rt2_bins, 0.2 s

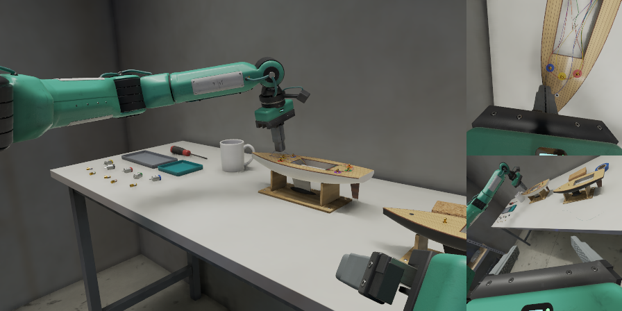R 608 -66 975, -2 90 -43, 89 -18 -42, 110. L 586 704 917, 14 13 -98, -70 -69 -19, 1. Camera 477 -300 1153, -2 97 -25, 100 1 -4

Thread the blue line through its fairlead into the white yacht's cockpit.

0 128 128 128 128 128 128 0 130 127 131 128 128 115 244
